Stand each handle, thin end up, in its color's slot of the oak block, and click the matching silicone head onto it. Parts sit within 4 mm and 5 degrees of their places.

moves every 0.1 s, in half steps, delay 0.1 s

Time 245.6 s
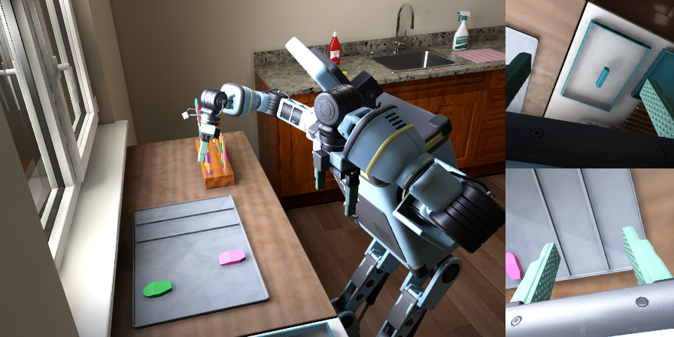C529 R441684599472591470486528595064e511658665 L538639453500600500539500408110e588620408

R414560443523504480500e399506397
R416562442522504484500e412502392
R417558438519502488500
R423556439519502488500
R430552442516502491500
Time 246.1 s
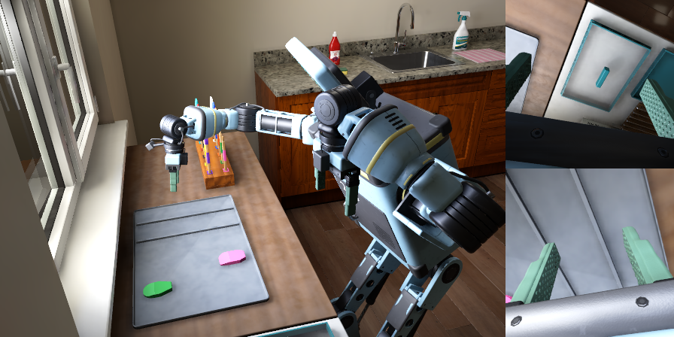C529 R419700582490599489493511599064e484661635 L538639453500600500539500408110e588620408

R444542454511500494500
R458530465509500496500
R475516483
hold
hold
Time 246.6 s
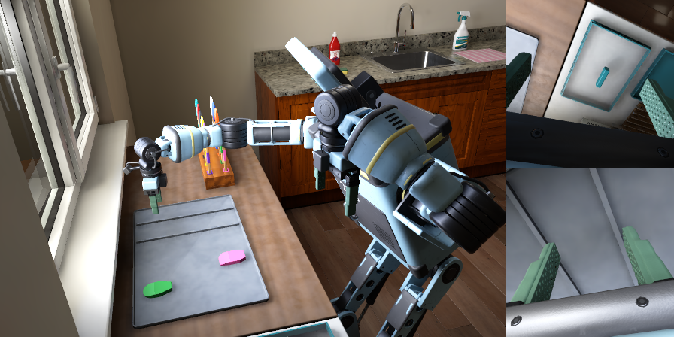C529 R406711570497600499495501600064e475662607 L538639453500600500539500408110e588620408

hold
hold
hold
B500501500
R500500500 B501504502
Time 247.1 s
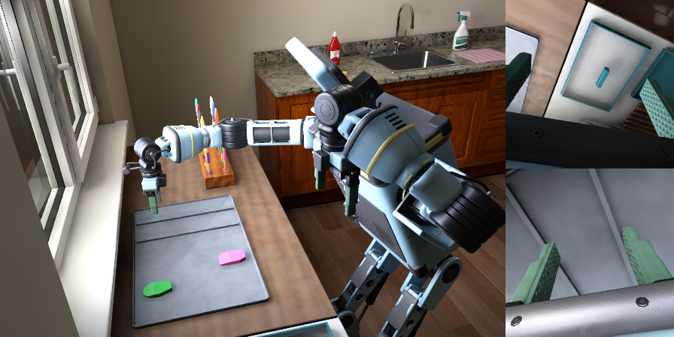C529 R406711570496600499495501600064e475662608 L538639453500600500539500408110e588620408

B502509505
B503515508
B504521511
B504526513
B505529515
